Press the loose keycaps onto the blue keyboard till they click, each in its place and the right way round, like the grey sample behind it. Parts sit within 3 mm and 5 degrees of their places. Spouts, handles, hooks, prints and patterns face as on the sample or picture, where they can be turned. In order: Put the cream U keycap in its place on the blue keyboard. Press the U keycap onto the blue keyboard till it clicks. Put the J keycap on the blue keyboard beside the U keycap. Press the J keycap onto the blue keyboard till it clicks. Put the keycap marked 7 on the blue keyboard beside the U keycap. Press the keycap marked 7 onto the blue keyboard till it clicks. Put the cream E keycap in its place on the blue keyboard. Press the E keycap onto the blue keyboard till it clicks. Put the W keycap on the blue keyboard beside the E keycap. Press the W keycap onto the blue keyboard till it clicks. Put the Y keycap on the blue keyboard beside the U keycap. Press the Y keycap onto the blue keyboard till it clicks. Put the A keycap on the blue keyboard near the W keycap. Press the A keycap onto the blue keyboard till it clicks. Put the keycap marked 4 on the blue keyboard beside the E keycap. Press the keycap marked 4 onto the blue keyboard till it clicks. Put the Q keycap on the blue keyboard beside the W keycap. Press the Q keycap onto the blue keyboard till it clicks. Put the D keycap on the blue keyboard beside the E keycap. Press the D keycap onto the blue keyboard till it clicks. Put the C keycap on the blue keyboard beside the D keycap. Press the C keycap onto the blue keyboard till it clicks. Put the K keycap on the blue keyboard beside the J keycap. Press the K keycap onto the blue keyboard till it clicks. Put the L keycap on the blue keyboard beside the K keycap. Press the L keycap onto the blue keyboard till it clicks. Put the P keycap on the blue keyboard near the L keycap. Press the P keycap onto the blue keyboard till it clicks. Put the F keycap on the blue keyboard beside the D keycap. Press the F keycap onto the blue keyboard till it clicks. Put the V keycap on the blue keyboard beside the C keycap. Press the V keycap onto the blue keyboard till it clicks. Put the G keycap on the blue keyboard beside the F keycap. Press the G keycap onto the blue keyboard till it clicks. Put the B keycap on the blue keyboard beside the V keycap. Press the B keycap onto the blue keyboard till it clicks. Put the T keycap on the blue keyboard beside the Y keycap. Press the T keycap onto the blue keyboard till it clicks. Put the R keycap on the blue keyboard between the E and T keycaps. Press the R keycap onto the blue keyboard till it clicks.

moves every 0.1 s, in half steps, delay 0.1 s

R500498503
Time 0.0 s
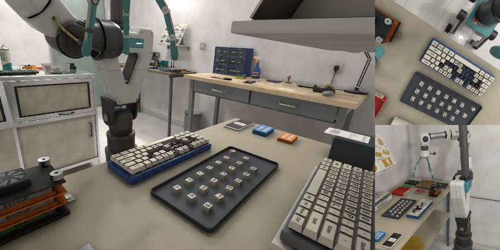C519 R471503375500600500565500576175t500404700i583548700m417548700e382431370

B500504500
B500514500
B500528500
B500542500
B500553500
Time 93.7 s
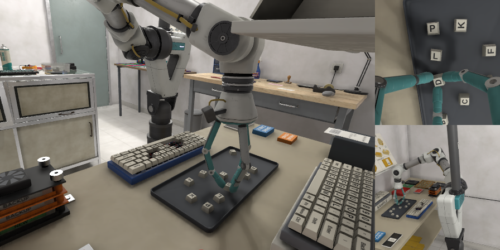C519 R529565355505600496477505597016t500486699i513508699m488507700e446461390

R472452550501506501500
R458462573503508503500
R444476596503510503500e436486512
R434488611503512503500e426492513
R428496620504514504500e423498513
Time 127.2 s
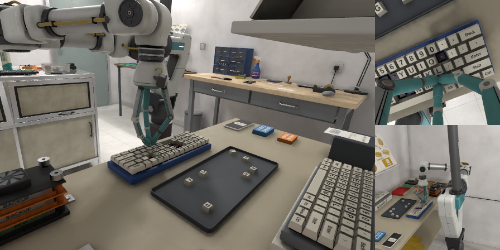C519 R480559385500600500400500510000t500495700i506504700m495504701e393494400

R506522489
R504522496
R501522501
R500526503
R500534500
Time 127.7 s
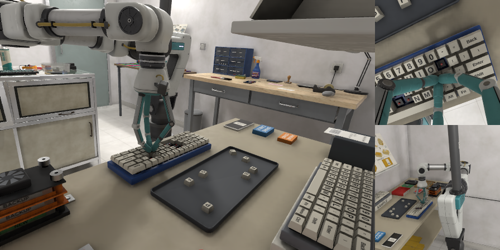C519 R481562383500600500400500510000t500496700i506504700m496504700e394492400

R500536500m504496499
R500536500
hold
R499534499503500500500
hold
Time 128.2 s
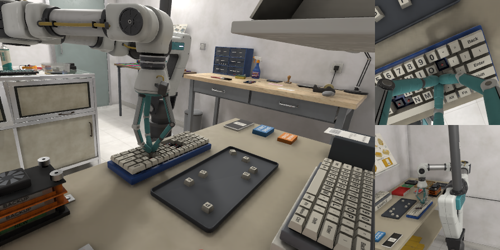C519 R481563383500600499400500510000t500497699i506505699m496505699e394492400

hold
R499512501
R500492500
R503484497t500498500i500499500m500498500
R508480490t500491500i506503500m493502500
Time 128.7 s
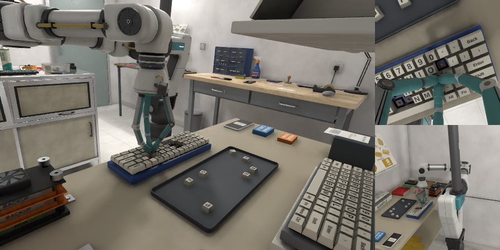C519 R481562383500600500400500510000t500495700i506504700m495504700e394492400

R521478478500498500500t500487500i510505500m489505500
R536478462500496500500t500488500i509505500m490506500e539422486
R555482439500494500500t500494500
R571488420499492499500
R581494405499490499500
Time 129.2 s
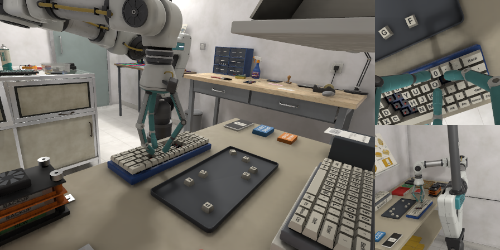C519 R491559371500600501400500506025t500481700i516509699m484510700e404475397

R586498398499490499500
R587504397499490499500
R586510398497490497500
R581520405496490498500e612506472
R575524413496490498500e605516475
